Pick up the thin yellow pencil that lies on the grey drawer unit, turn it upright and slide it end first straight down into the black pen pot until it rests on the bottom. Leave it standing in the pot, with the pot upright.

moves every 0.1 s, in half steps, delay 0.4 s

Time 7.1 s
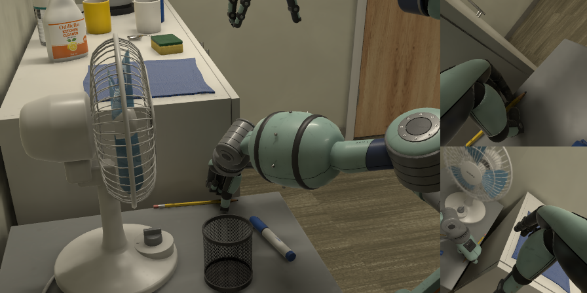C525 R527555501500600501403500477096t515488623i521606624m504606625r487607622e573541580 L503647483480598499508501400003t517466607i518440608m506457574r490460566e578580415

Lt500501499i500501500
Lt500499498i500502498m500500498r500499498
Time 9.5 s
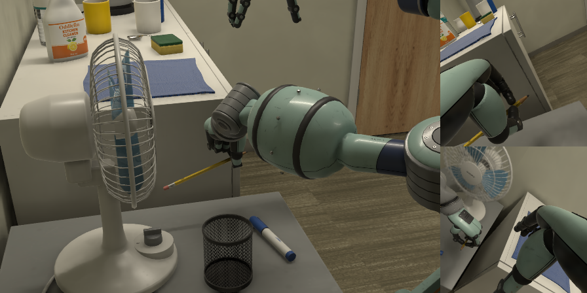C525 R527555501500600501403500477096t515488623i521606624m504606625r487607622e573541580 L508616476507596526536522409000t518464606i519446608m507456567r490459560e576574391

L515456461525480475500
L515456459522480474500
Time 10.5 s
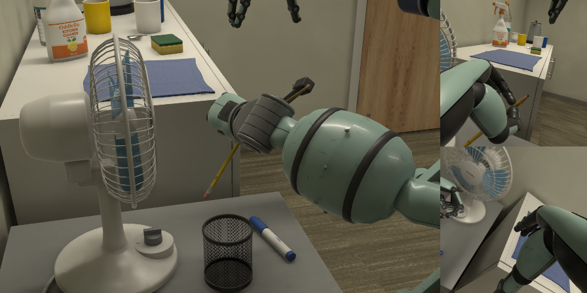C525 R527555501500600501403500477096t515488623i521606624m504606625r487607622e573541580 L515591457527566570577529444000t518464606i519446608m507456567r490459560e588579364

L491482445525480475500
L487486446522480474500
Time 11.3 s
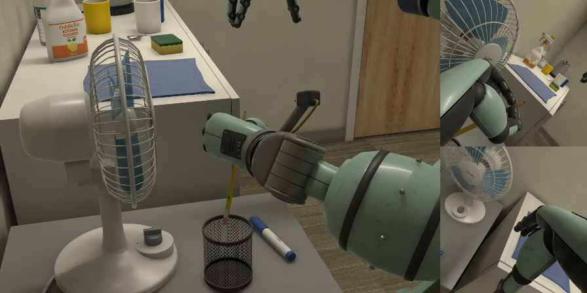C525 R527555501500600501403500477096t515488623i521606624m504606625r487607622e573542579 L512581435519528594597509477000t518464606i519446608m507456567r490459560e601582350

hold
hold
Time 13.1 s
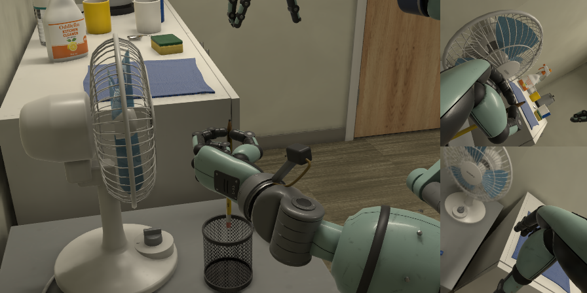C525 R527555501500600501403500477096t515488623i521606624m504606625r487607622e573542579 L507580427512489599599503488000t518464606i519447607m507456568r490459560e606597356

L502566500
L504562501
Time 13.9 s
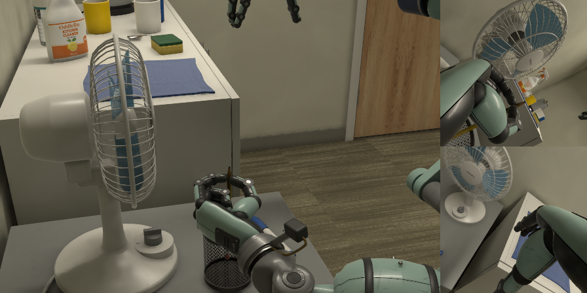C525 R527555501500600501403500477096t515488623i521606624m504606625r487607622e573541580 L507600426512479597599504489000t518464606i519447607m507456568r490459561e608609370

L504504501
hold
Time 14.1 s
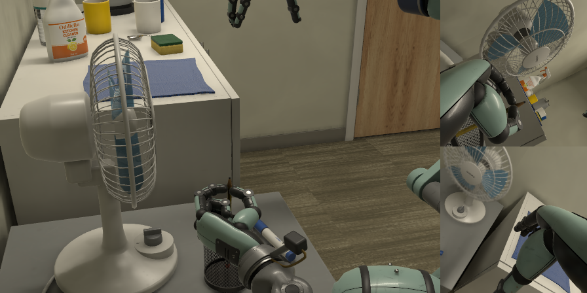C525 R527555501500600501403500477096t515488623i521606624m504606625r487607622e573541580 L507604426512478597599504489000t518464606i519447607m507456568r490459561e608610371

hold
hold
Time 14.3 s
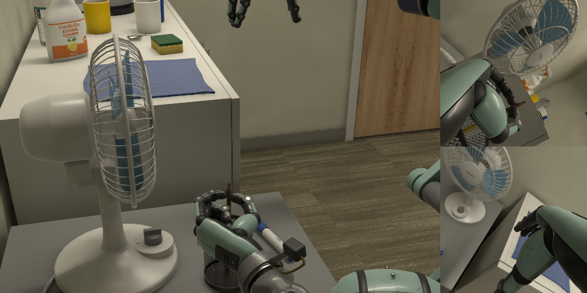C525 R527555501500600501403500477096t515488623i521606624m504606625r487607622e573541580 L507606426512479597599504489000t518464606i519447607m507456568r490459561e608610372

Lt500499500i500501499
L502496500t500501500i500500501
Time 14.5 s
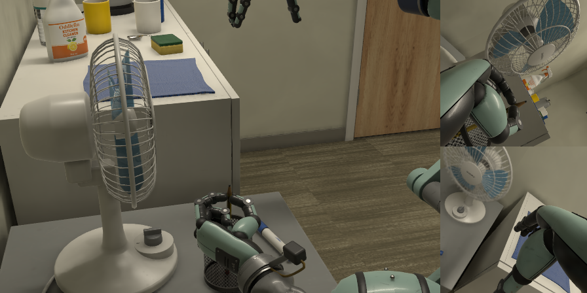C525 R527555501500600501403500477096t515488623i521606624m504606625r487607622e573541580 L507607426512479597599504489000t518464606i519447607m507456568r490459561e608611373

Li500499500
Li500499500
L504494501t500501500i500498499
L504492501t500504501i499494500m500500502r500501502
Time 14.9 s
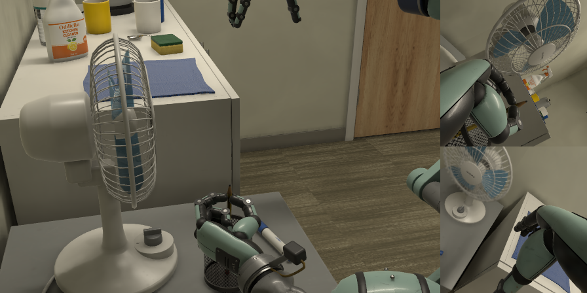C525 R527555501500600501403500477096t515488623i521606624m504606625r487607622e573541580 L507607426512479597599504489000t518464606i519447607m507456568r490459561e608611373

L504478499t500508500i499490500m500500504r500501504e483484498
L504460499t499509501i498488501m500500505r500501504
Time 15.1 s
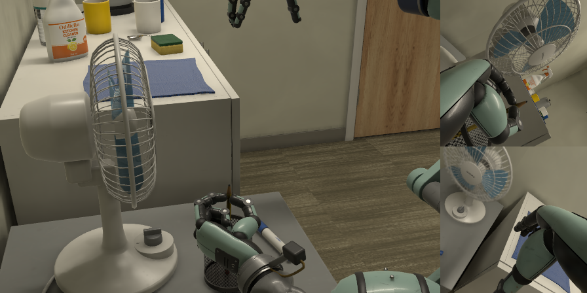C525 R527555501500600501403500477096t515488623i521606624m504606625r487607622e573541580 L507607426512479597599504489000t518464606i519446608m507456568r490459561e608610373

L506438492t499509498i498488500r500500503
L507426486t498510501i498489500r500500502
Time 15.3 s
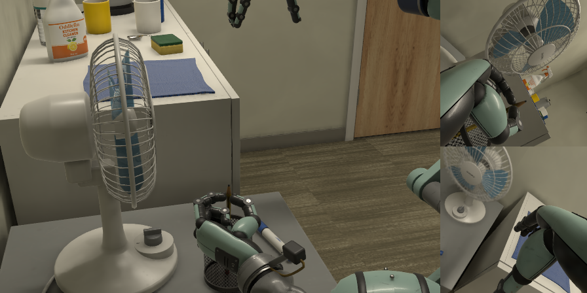C525 R527555501500600501403500477096t515488623i521606624m504606625r487607622e573541580 L507607426512479597599504489000t518465606i519445607m507456568r490459561e608610373

L508418467t499508501m500500501
L513422452t499504501
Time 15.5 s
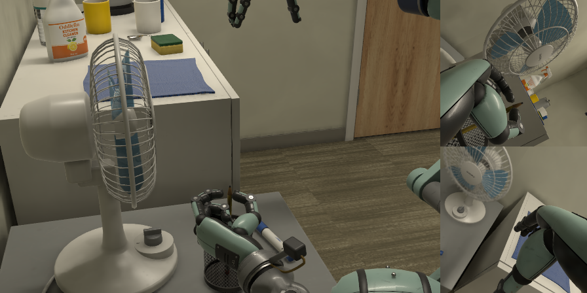C525 R527555501500600501403500477096t515488623i521606624m504606625r487607622e573541580 L507603426512479597599504489010t518471607i518437608m507456572r490460564e608609370

L518440432e498466457
L520460423t500500499e501472463
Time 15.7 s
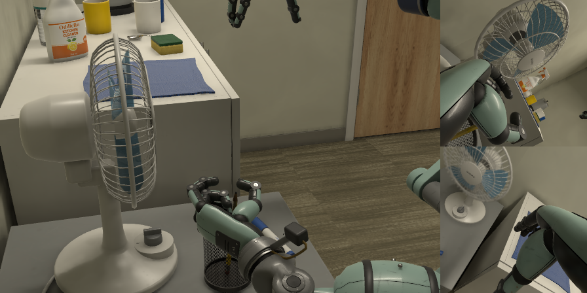C525 R527555501500600501403500477096t515488623i521606624m504606625r487607622e573541580 L507596425512479597599504489019t517477606i517429608m507456573r490460565e608608367

L517478428e500486482
L515490445e494498501
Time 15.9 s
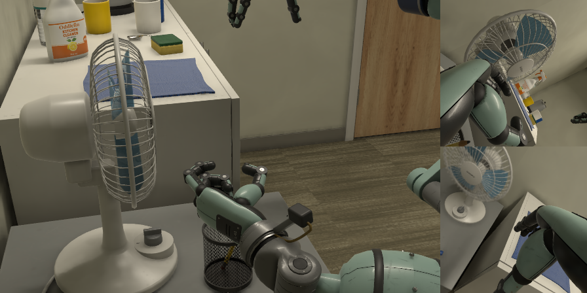C525 R527555501500600501403500477096t515488623i521606624m504606625r487607622e573541580 L508589422512479597599504489024t516481607i516426608m507456574r490460566e609606365

L509496471e488500511
hold
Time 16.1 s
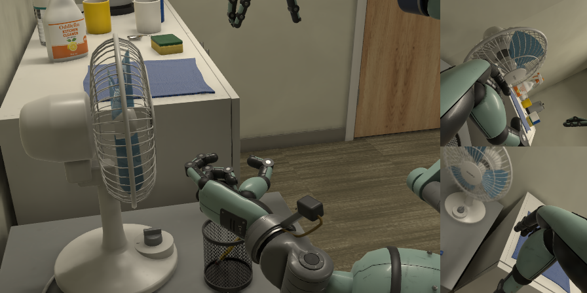C525 R527555501500600501403500477096t515488623i521606624m504606625r487607622e573541580 L510583412512479597599504489025t516481607i516426608m507456574r490460566e611602356

L504498501
hold
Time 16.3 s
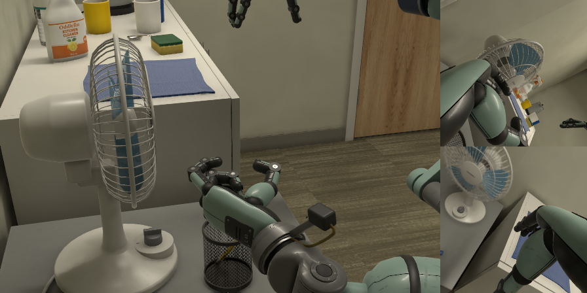C525 R527555501500600501403500477096t515488623i521606624m504606625r487607622e573542580 L511582407511479597599504489025t516481606i516426608m507456574r490460566e612602355

hold
hold
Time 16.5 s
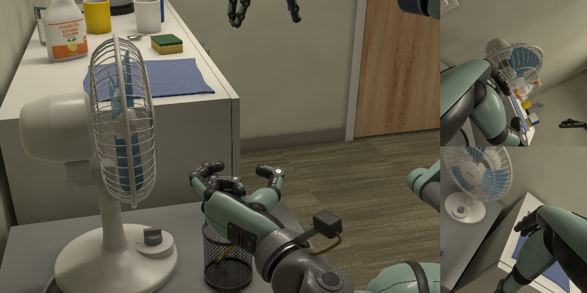C525 R527555501500600501403500477096t515488623i521606624m504606625r487607622e573541580 L512582404512479597599504489025t516481606i516426608m507456574r490460566e613602355

hold
hold
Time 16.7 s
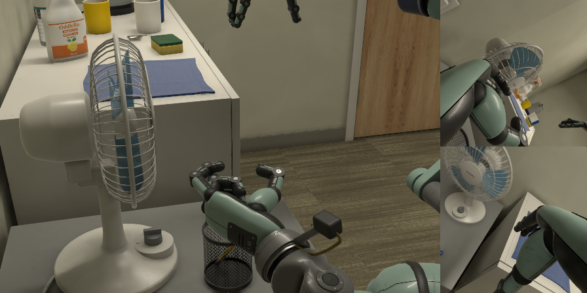C525 R527555501500600501403500477096t515488623i521606624m504606625r487607622e573541580 L512582404512479597599504489025t516481606i516426608m507456574r490460566e613602355

hold
hold
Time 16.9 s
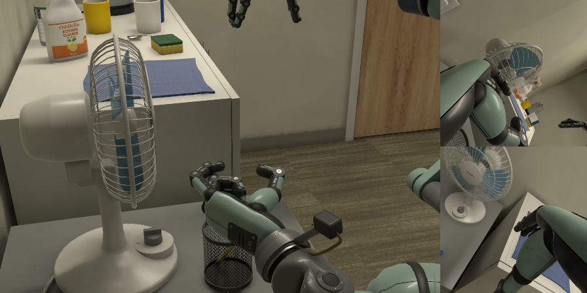C525 R527555501500600501403500477096t515488623i521606624m504606625r487607622e573541580 L512582404512479597599504489025t516481606i516426608m507456574r490460566e613602355

hold
hold
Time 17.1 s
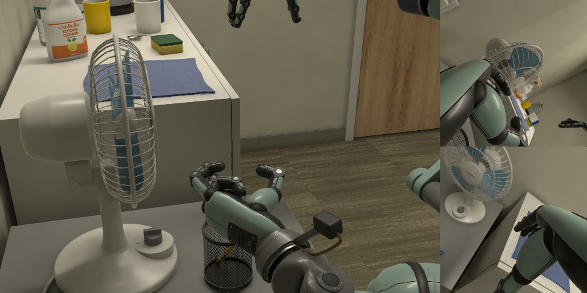C525 R527555501500600501403500477096t515488623i521606624m504606625r487607622e573541580 L512582404512479597599504489025t516481606i516426608m507456574r490460566e613602355

hold
hold
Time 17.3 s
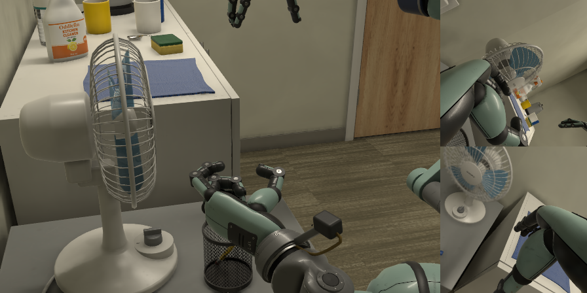C525 R527555501500600501403500477096t515488623i521606624m504606625r487607622e573541580 L512582404512479597599504489025t516481606i516426608m507456574r490460566e613602355

done
